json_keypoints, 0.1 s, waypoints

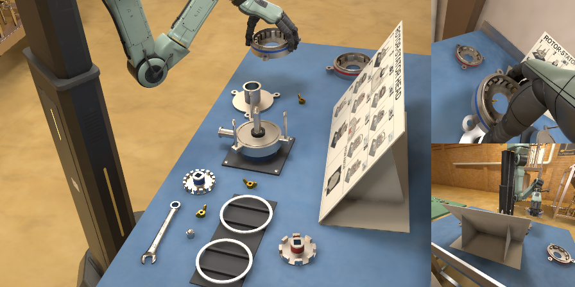R 495 -124 194, 3 -3 -100, 63 -77 4, 115, tips 19 -13 147, 27 133 144, 6 131 149, -16 124 146. Base. Camera -520 -1422 1110, 40 67 -62, 81 -57 -9
{"arm": {"points": [490.6, -121.4, 314.3, 451.8, -72.3, 191.7, 537.4, -176.7, 197.2], "thumb": [19.3, -13.2, 146.6], "index": [27.5, 132.8, 144.1], "middle": [5.5, 130.9, 149.3], "ring": [-15.8, 124.3, 145.7]}, "base": [0.0, 0.0, 0.000]}

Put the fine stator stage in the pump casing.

{"arm": {"points": [462.8, -146.1, 326.2, 429.2, -97.1, 203.3, 503.6, -204.0, 209.4], "thumb": [14.9, 16.0, 149.6], "index": [26.1, 108.2, 150.0], "middle": [5.9, 108.8, 150.6], "ring": [-14.3, 118.3, 146.8]}, "base": [0.3, 0.0, 0.001]}
